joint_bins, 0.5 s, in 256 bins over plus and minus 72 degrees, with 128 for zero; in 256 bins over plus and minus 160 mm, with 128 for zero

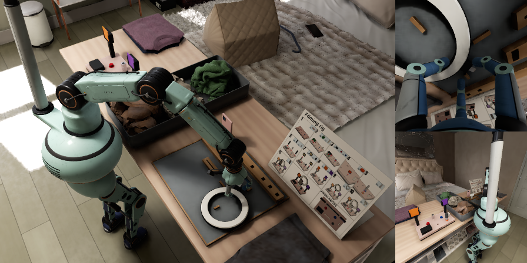R joints 76 62 65 15 48 -91, 171 -638 854, 12 -5 -99, 99 10 11, 52, tips 0 -34 147, 29 16 146, -30 17 146. Torso joints 306. Base. Camera -570 -1037 2098, 53 42 -74, 62 -79 -1

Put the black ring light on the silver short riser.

128 132 126 129 126 127 94 128 128 128 128 128 128 128 128 128 128 128 128 128
